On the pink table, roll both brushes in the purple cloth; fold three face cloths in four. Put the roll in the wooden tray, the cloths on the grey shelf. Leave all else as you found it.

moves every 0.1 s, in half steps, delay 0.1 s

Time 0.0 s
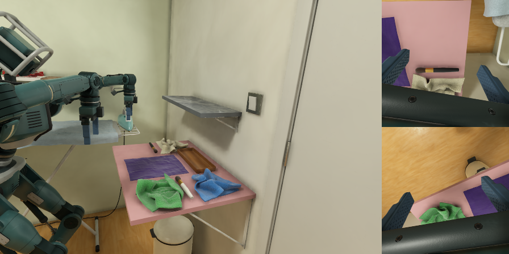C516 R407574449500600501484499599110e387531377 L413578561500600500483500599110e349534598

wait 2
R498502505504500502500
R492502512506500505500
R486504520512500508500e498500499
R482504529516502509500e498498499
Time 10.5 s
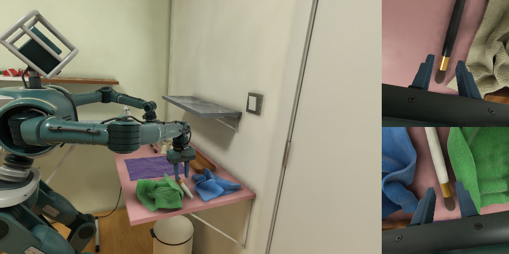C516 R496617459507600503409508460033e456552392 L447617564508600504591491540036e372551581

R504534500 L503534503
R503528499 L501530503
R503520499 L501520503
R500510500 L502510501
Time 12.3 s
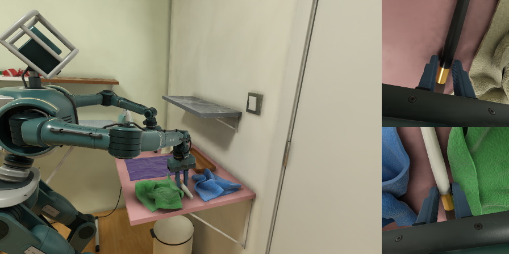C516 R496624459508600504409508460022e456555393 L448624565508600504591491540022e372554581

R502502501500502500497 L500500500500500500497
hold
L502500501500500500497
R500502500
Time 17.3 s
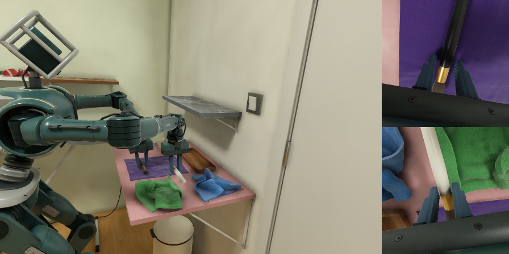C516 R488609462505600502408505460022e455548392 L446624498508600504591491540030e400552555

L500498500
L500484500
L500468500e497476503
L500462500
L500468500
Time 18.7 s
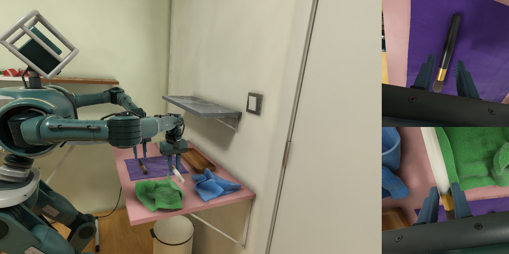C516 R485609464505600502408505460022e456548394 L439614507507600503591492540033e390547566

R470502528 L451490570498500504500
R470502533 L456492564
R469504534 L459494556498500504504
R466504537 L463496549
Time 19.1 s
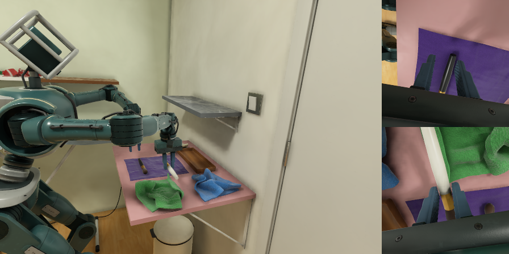C516 R479610471506600502408506460022e456548398 L429612521505600502591494540033e377546578

R465504539501500498500 L468496542500500504500
R462504546e502494538 L470498537
R460504554e502494545 L474502534
R459504563e501496557 L474504532499500502500
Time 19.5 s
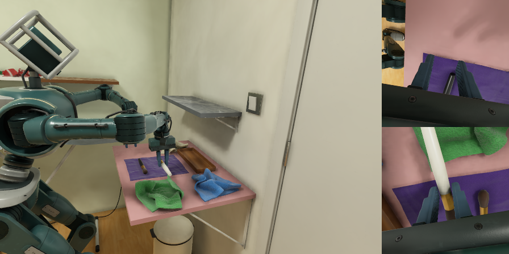C516 R471611480507600503409507460022e457547406 L422611530503600501592497540037e367546583

R454506569501500498500 L476504529498500504500
R450510572 L478504525498500504503
R451512570 L482504520
R454514563 L486504516499500502500
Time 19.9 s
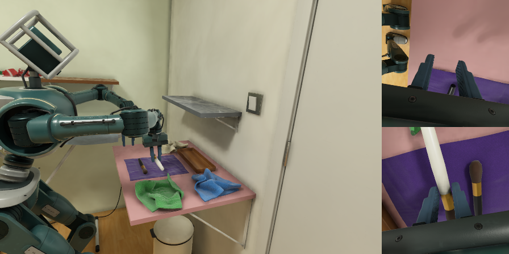C516 R461612495507600503409508460022e456548421 L417612536501600500592499540040e361547586

R459514556503500499500 L491502511
R467520540 L496502505501500503500
R479524523
R489518510 L500500500
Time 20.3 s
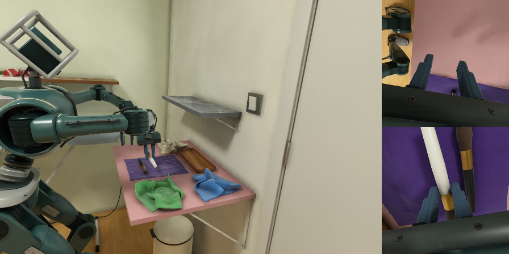C516 R453615505508600503409509460022e454550429 L415613538500600500592500540040e359548586

hold
hold
hold
R500504500e499494502
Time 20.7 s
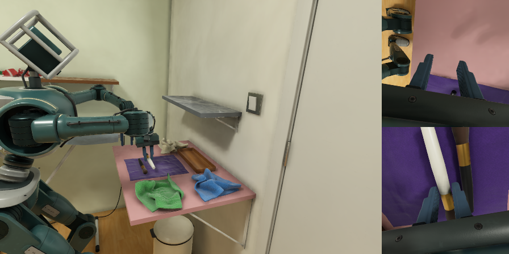C516 R452618506508600504409509461022e454551430 L415613538500600500592500540040e359548586

R500512500
R500520500
R500524500
R500520500
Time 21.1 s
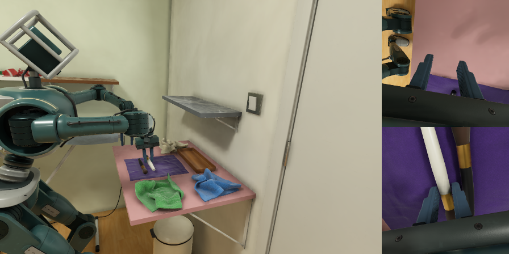C516 R452622506508600504409509460022e454553431 L415613538500600500592500540040e359548586

R501516498
hold
hold
R500500500
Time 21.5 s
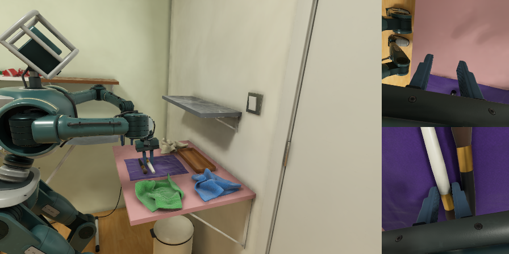C516 R452624506508600504409509461022e454554431 L415613538500600500592500540040e359548586

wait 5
R500500500500500500506
hold
hold
hold
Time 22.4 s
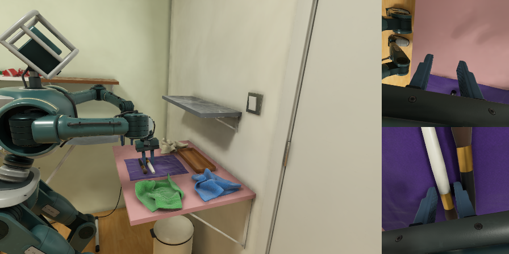C516 R452624506508600504409509461028e454554431 L415613538500600500592500540040e359548586

R500496500
R500482500
R500468500
R500464500
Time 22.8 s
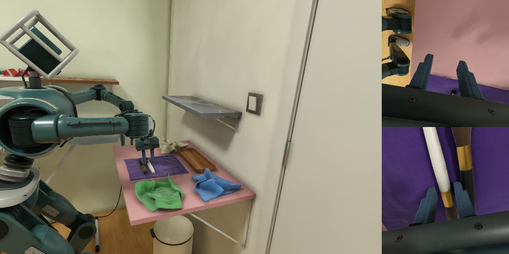C516 R452620506508600504408509461028e454552430 L415613538500600500592500540040e359548586

R499468502
R500480500
hold
hold
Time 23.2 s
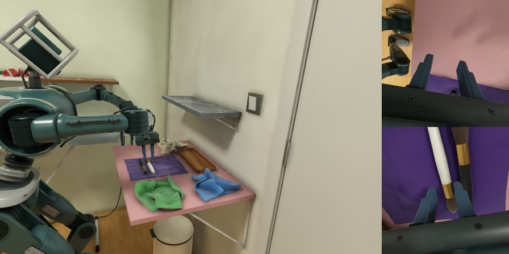C516 R452616506508600504409509460028e454550430 L415613538500600500592500540040e359548586

hold
R498498486
R495494467499500502500 L501500498500500500497
R492492446498500504500e510486454 L501502492
R488492435498500505500 L503502488500500500497
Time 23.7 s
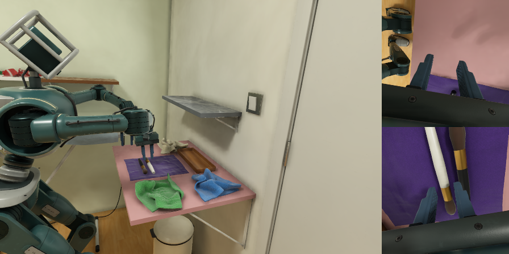C516 R451615501507600503409508460028e455549424 L415613538500600500592500540037e360548586

R487496431498500505500 L503504484
R486498430 L505506478500500500497e519494493
R482502433498500504500 L506508472
R481508435498500505500 L509512465500500500497
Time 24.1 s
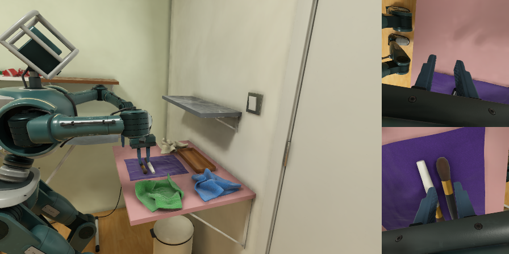C516 R448614486504600502408505460028e457548410 L416614534500600500592500540031e364547585

R479518436498500505500 L514522454
R479528440496500505500 L517528442
R480528452 L516526446
R484522467498500504500 L513520457498500499500
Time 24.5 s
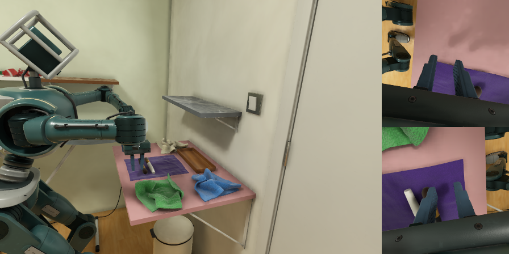C516 R444618473501600500408501460028e457550399 L419619523500600501592500540028e375549579

R492512483 L508512477
R498504495
hold
R500500500
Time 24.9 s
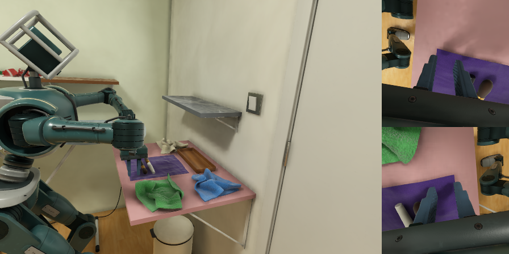C516 R442621469500600500408500460028e456551397 L421621519500600500592500540028e377551578

hold
R503506499 L501504503
R503510499 L502510505
R503516499 L503516508
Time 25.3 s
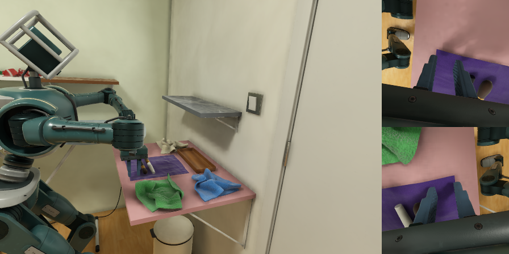C516 R442622469500600500408500460028e456552397 L421622520500600500592500540028e377551578

R503518499 L504518506
R503516499e500500504 L503516503
R502512501 L500514500
R500508500 L500510500
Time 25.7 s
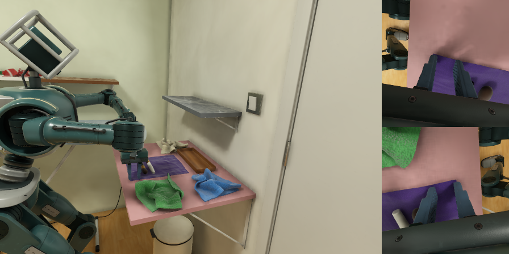C516 R443625469500600500408500460028e457553397 L421625520500600500592500540028e377552578

R498508499 L500506500
hold
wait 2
R500504500 L500502500
R500506500 L500506500
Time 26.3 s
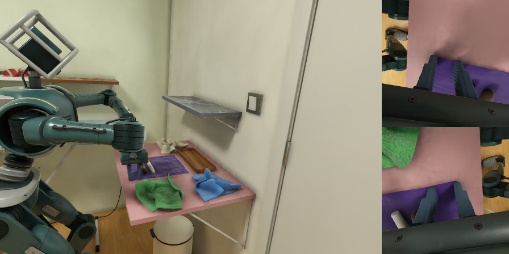C516 R443626469500600500408500460028e457553398 L421626520500600500592500540028e377553578

hold
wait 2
L502504501
L503508499
L501508498
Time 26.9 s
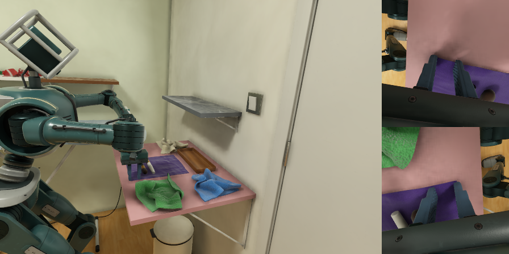C516 R443626469500600500408500460028e457553398 L421627520500600500592500540028e377554578

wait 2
R502506501500500500494 L503508499500500500495
R504506502500500500490 L504508500500500500490
R505506502 L505508502
R505506502500500500492 L505506502500500500492
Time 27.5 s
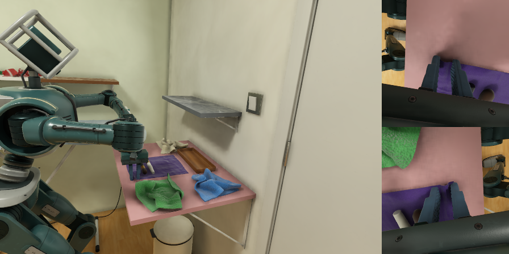C516 R443626469500600500408500460018e457553398 L422627520500600500592500540018e378554578

R505506502 L505506502
R505506502500500500497 L505506502500500500497
R508504501 L505506504
R506504501 L505506504500500500497
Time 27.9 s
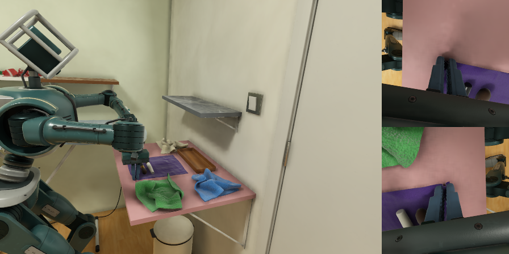C516 R444626470500600500408500460006e457553398 L423627521500600500592500540007e378554578

hold
L502506501500500500506
R502504501500500500495 Le503492497
R504504502 L502506501502500501495
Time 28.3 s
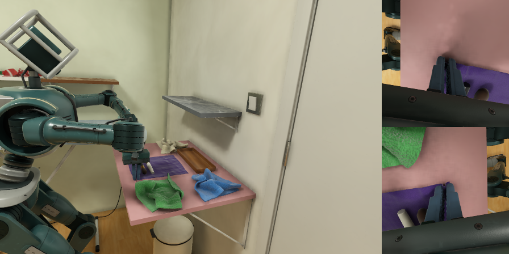C516 R444626470500600500408500460002e457553398 L423627521500600500592500540006e378553578

hold
hold
hold
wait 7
R504498502 L502498501
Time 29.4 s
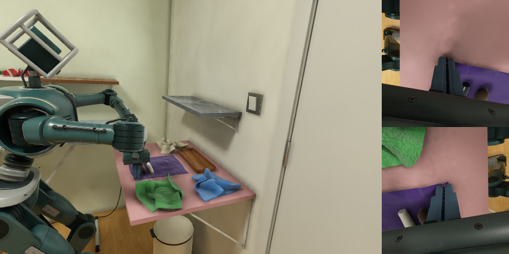C516 R445626470500600500408500460001e457553398 L424627521500600500592500540002e378552577

R506490501 L504490502
R509480504499500502500 L507480503499500502500
R511472505498500504500 L511474505498500504500
R515472507494500508500 L514472508496500509500
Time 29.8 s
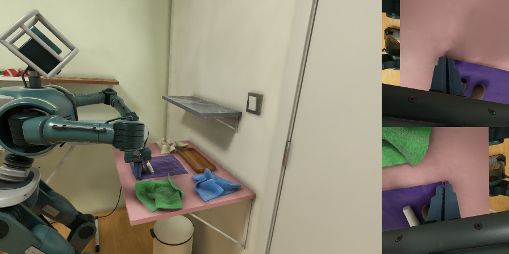C516 R446622471499600500408499460001e457551398 L425623522499600500592501540002e378551577

R519476506493500516500 L516474507493500516500
R520480509491500520500 L520480509491500520500
R520484509491500520500 L521484507491500520500
R522488510492500518500 L522488510492500518500
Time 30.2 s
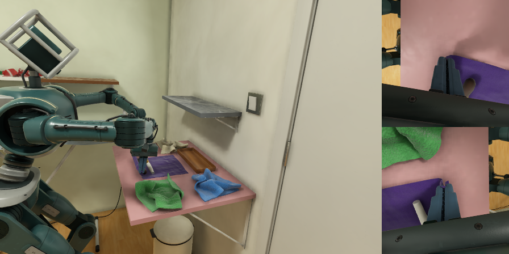C516 R451617473485599494409484461001e457551402 L429618523485599494590516540002e381550575

R526490512493500516500 L524490511492500518500
R526494510492500518500 L526492512492500518500
R526496510492500518500 L526496512493500516500
R527498512493500516500 L527498512493500516500
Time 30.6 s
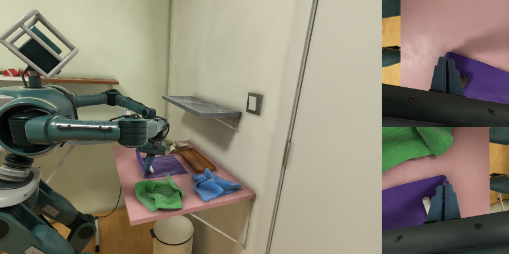C516 R456615475472595488413470462001e457553408 L435616526473595488587530538002e386552571

R527500512493500515500 L527500512493500516500
R526504510493500515500 L526504512493500516500
R526506510493500515500 L526506510493500515500
R527506512492500514500 L527506512496500514500
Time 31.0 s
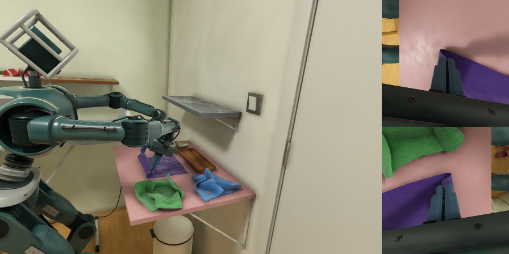C516 R462616477461591483417458464001e457556417 L441617528461590482583543536002e393555564

R527506512492500512500 L527506512496502514500
R528508511495500511500 L527508512494502513500
R526510510495500511500 L524510511495500511500
R520508509496500509500 L520508509498498510500
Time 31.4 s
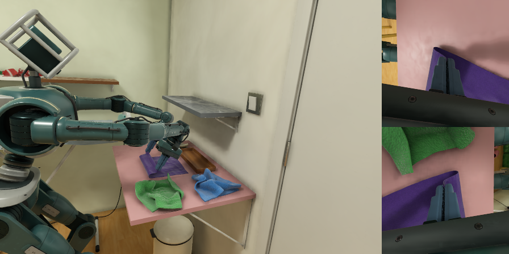C516 R468617480453586480422448466001e455559428 L446618531453586479579552534002e400559555

R515504507496500505500 L515506507499500506500
L507504503
R502502501499500502500
hold
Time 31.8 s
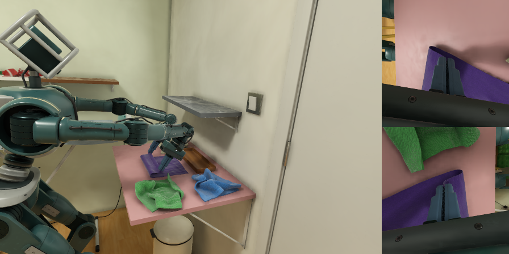C516 R470618481450584478423446466001e453561433 L448619532450584479577554534002e402561551

hold
hold
L500500500499500502500
hold
hold
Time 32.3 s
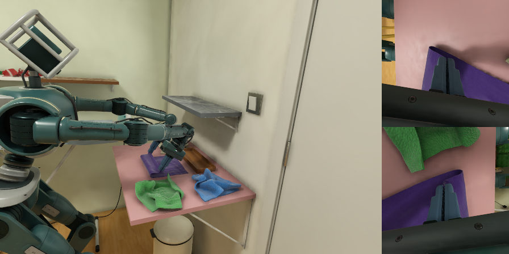C516 R470618481450584478423445466001e453561433 L448619532450584479577555534002e402561550

hold
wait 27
R500500500500500500510 L500500500500500500510
R500500500500500500505 L500500500500500500505
R500500500500500500504 L500500500500500500506
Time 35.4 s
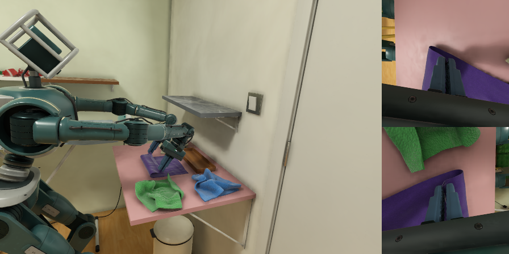C516 R470618481450584478423445466006e453561433 L448619532450584479577555534010e402561550

hold
hold
hold
R500500500500500500505 L500500500499500497504
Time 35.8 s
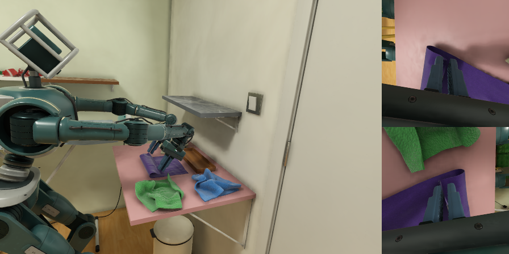C516 R470618481450584478423445466009e453561433 L448619532450584479577555534010e402561550

R502500501501500498500 L502500501
R511500505503500493500 L511500505503500493500
R526500510507500485500 L526500512507500485500
R537498515510500478503 L536498516510500478504
